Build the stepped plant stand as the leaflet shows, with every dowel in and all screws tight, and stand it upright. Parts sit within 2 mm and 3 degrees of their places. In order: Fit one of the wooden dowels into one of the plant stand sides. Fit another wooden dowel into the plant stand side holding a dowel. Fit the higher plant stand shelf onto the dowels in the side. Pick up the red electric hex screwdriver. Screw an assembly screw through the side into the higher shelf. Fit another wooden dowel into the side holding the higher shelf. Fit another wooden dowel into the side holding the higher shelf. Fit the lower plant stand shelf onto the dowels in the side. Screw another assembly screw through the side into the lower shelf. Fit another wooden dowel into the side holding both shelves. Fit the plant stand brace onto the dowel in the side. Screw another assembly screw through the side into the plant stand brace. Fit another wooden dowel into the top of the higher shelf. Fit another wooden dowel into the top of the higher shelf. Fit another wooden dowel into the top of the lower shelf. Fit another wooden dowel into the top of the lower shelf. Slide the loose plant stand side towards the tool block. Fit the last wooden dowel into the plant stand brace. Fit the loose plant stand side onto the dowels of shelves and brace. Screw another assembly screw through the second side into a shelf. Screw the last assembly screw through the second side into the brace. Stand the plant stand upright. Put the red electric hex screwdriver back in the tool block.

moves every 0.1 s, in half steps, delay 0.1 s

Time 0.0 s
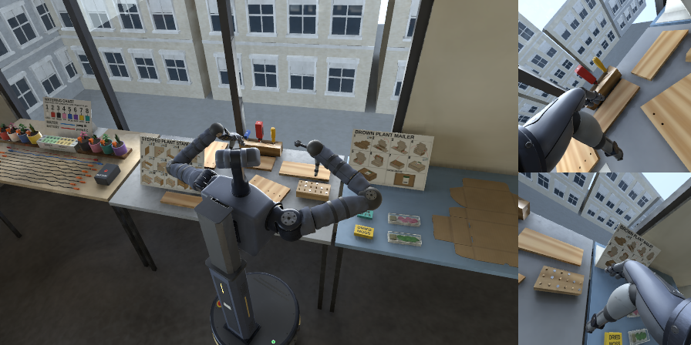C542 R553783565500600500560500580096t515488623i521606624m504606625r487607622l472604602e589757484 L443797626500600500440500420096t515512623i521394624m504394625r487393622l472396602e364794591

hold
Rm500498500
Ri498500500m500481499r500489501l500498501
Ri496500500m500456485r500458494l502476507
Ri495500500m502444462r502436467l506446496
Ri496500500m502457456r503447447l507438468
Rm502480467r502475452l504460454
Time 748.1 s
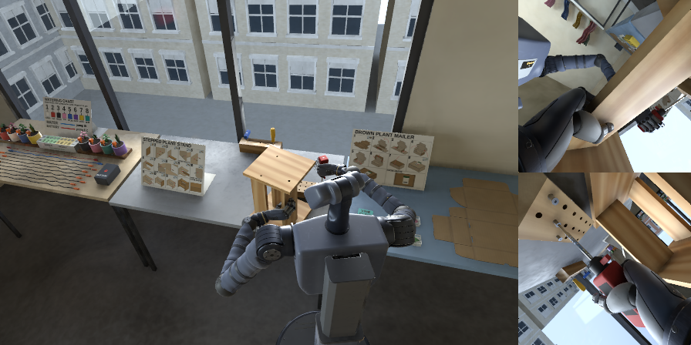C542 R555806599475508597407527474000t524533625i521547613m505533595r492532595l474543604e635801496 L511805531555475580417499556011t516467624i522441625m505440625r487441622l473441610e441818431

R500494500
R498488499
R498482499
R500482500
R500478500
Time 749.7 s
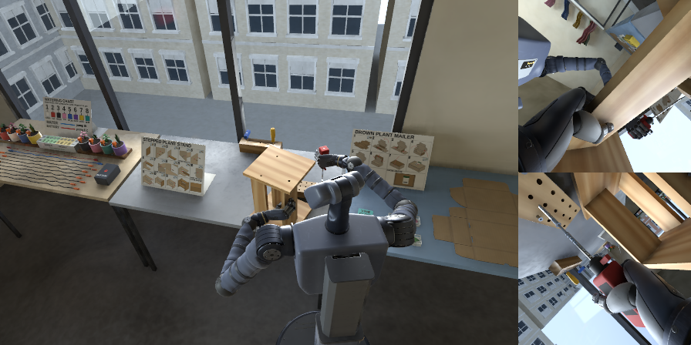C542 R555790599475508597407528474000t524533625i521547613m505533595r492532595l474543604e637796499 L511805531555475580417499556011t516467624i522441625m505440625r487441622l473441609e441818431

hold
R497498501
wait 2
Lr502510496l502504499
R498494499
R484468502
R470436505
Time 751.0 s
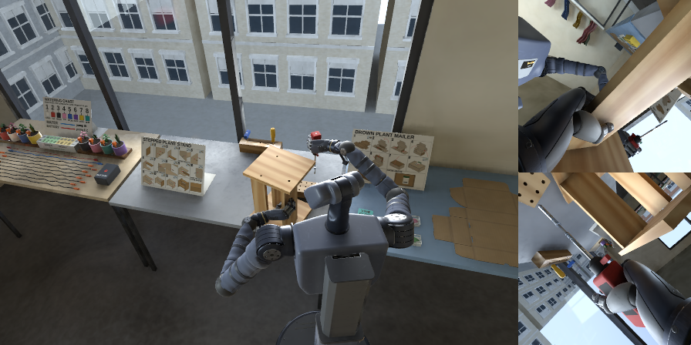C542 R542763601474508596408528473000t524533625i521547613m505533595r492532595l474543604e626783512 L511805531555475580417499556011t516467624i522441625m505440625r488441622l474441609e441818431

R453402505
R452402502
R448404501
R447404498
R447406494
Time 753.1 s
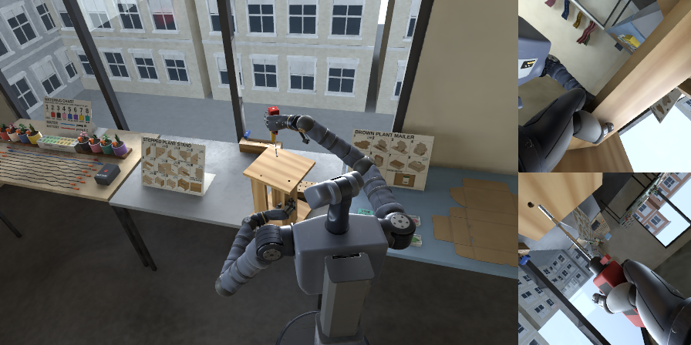C542 R495720585475508597408528474000t524533625i521547613m505533595r492532595l474543604e591748521 L511805531555475580417499556011t516467624i522441625m505440625r488441622l474441609e441818431

R507514514
R503510503
R499508497
R498510499 Li497529486m499514494r501510495
hold
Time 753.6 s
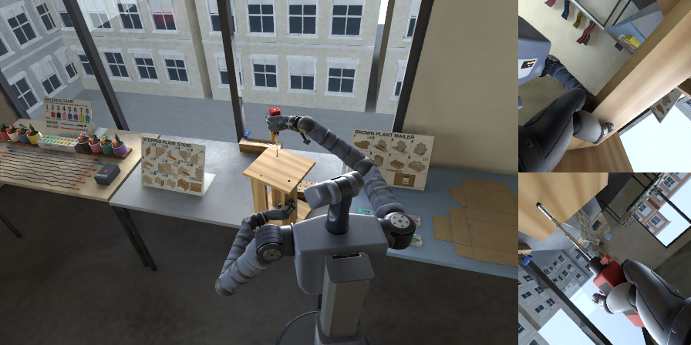C542 R496723587475508597408528474000t524533625i521547613m505533595r492532595l474543604e592750521 L511805531555475580417499556011t516467624i522441625m505440625r488441622l474441609e441818431

hold
hold
hold
R499504497 Li498529485m502513494r500509496
R499508497
R500512500
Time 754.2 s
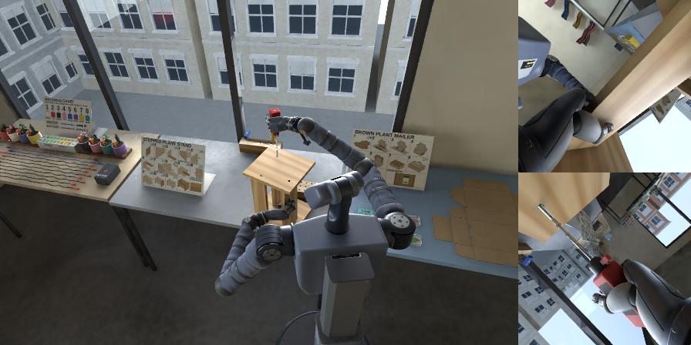C542 R496724587475508597408528474000t524533625i521547613m505533595r492532595l474543604e592751521 L511805531555476580417499556011t516467624i521441626m503440625r488441621l473441609e441818431

R500510500
R498510499
R499510497
R499510497
R500510500
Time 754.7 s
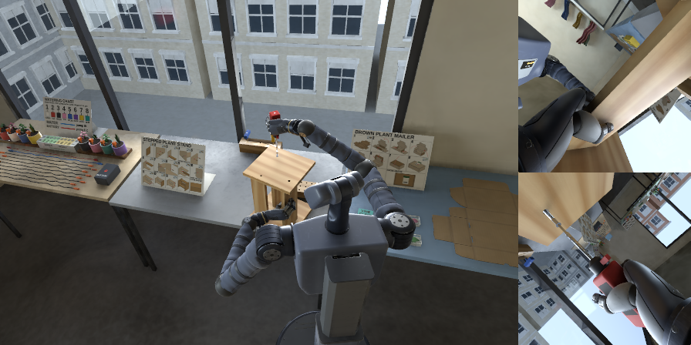C542 R496727587475508597408528474000t524533625i521547613m505533595r492532595l474543604e592753521 L511805531555476580417499556011t516467624i521441626m503440625r487440621l473441609e441818431

R500510500
hold
hold
hold
Lt508451467l501504498
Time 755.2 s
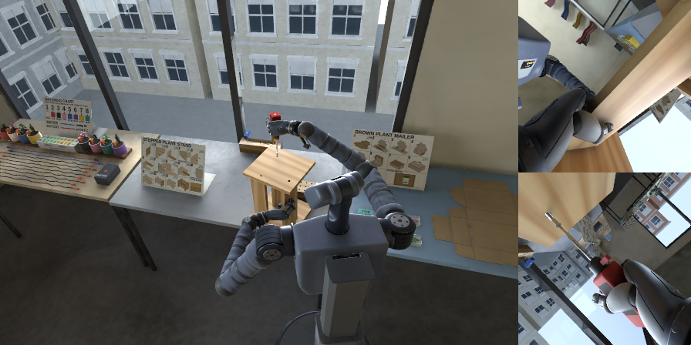C542 R496728587475508596408528474000t524533625i521547613m505533595r492532594l474543604e593754522 L511805531555476580417499556011t516467624i521441626m503440625r487441621l473441609e441818431

hold
R499508502
R499512502
R499516502
R499520502
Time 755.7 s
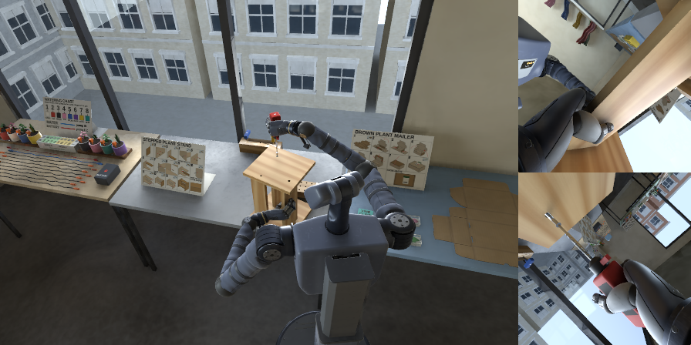C542 R496728587474508596408528473000t524533625i521547613m505533595r492532594l474543604e593754522 L511805531555476580417499556011t516467624i521441626m503440625r487441621l473441609e441818431

Lt507451467l500503499
R499522504
hold
hold
R500522504
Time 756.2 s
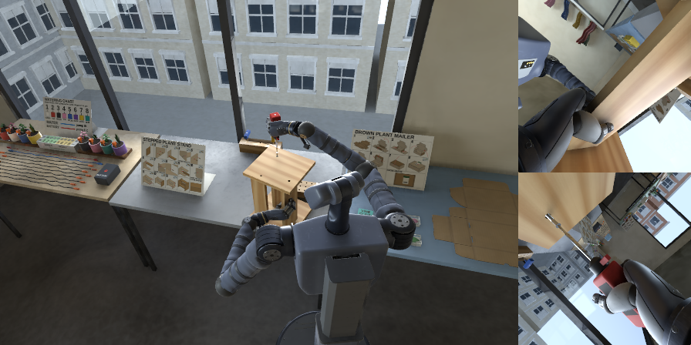C542 R496729587474508596408527473000t523533625i521547613m505533595r492532594l473543604e593755522 L511805531555476580417499556011t516467624i521441626m503440625r487441621l473441608e441818431

hold
hold
R499520502
R499520502
hold
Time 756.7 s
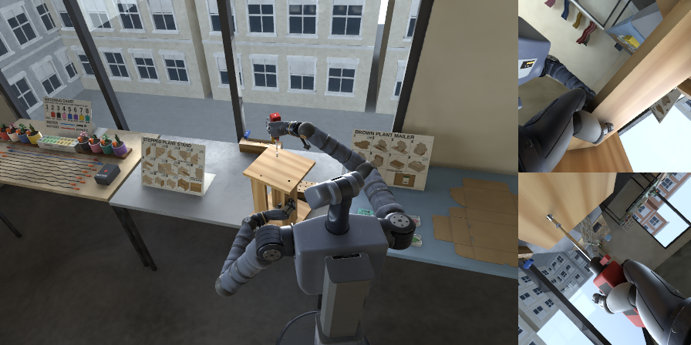C542 R496730587474508596408527473000t523533625i521547613m505533595r492532594l473543604e593755522 L511805531555476580417499556011t516467624i521441626m503440625r487441621l473441608e441818431

R499520502499504497500
R499520502
R499520502
R499520502
R499520502
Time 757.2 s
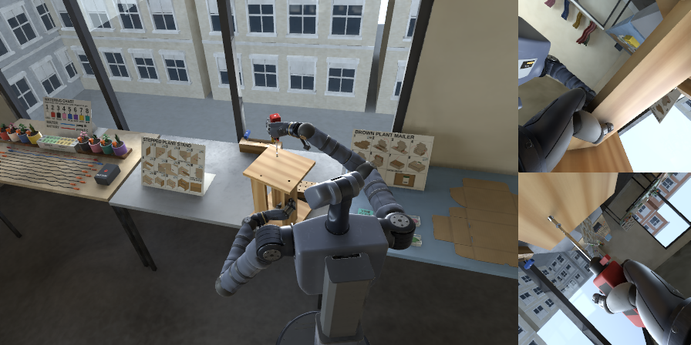C542 R496730587474508596408528473000t523533625i521547613m505533595r492532594l473543604e593756521 L511805531555476580417499556011t516467624i521441626m503440625r487441621l473441608e441818431

R501520503
hold
hold
hold
R499516502
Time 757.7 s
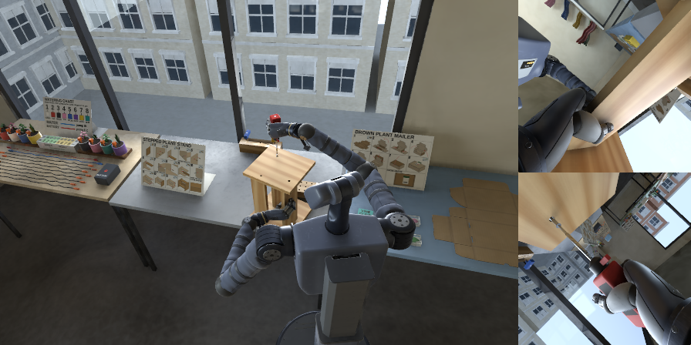C542 R496731587474508596408528473000t523533625i521547613m505533595r492532594l473543604e594756521 L511805531555476580417499556011t516467624i521441626m503440625r487441621l473441608e441818431

hold
hold
hold
hold
hold
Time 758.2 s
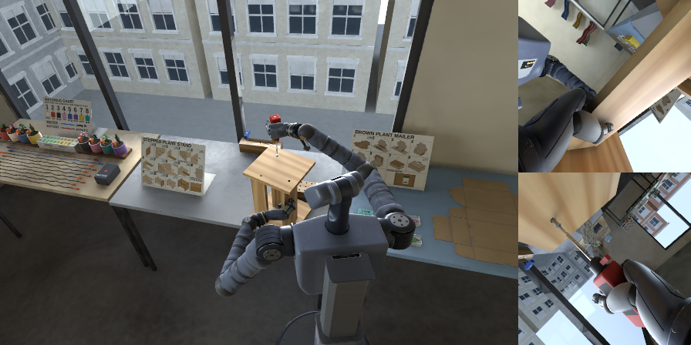C542 R496732587474508596408528472000t523533625i521547613m505533595r492532594l473543604e594756521 L511805531555476580417499556011t516467624i521441626m503440625r487441621l473441608e441818431

hold
hold
hold
hold
hold
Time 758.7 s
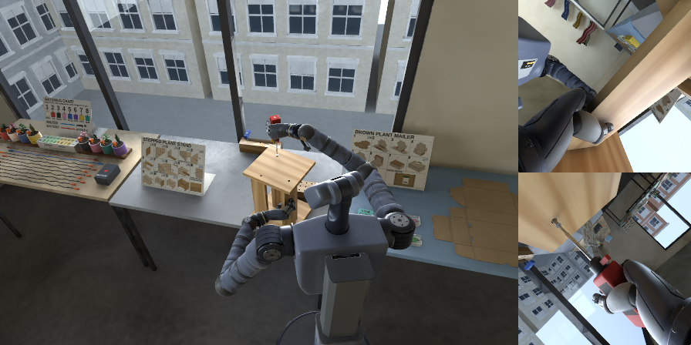C542 R496732587473508596408528472000t523533625i521547613m505533595r492532594l473543604e594757521 L511805531555476580417499556011t516467624i521441626m503440625r487441621l473441608e441818431

hold
hold
hold
hold
hold
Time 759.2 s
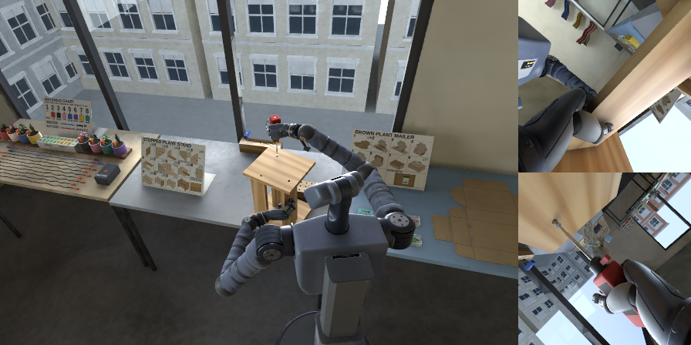C542 R496733587473508596408528472000t523533625i521547613m505533595r492532594l473543604e594757521 L511805531555476580417499556011t516467624i521441626m503440625r487441621l473441608e441818431

hold
hold
R502506501
R502510501
R501514503
R499516502
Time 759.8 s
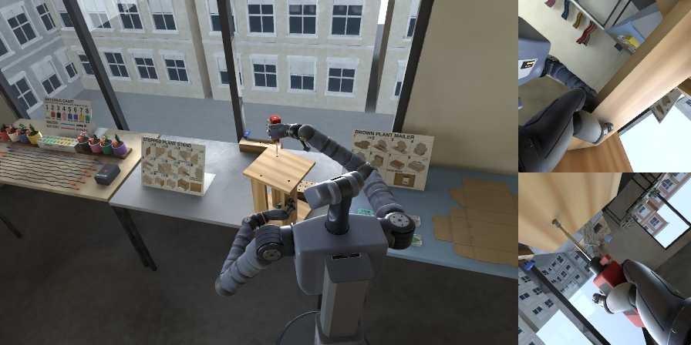C542 R496733587474508596408528472000t523533625i521547613m505533595r492532594l473543604e594757521 L511805531555476580417499556011t516467624i521441626m503440625r487441621l473441608e441818431

R499520502
hold
R500522504
hold
hold
